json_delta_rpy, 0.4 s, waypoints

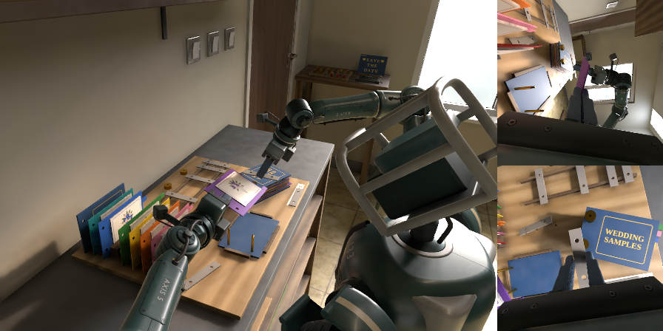R 499 -135 124, 39 15 -91, 37 -93 0, 21. L 408 105 175, 39 -91 -13, -30 -26 92, 1. Base. Camera -79 580 625, 59 -66 -47, -73 -68 4

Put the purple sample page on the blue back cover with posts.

{"right": {"position": {"x": 0.3, "y": 0.0, "z": -0.7}, "rotation": {"roll": -0.1, "pitch": -0.1, "yaw": -0.2}, "grip": 0.00}, "left": {"position": {"x": -14.7, "y": -36.3, "z": -45.9}, "rotation": {"roll": -3.2, "pitch": 17.2, "yaw": 1.9}, "grip": 0.00}, "base": {"forward": -0.2, "left": -0.2, "turn_left": 0.0}}
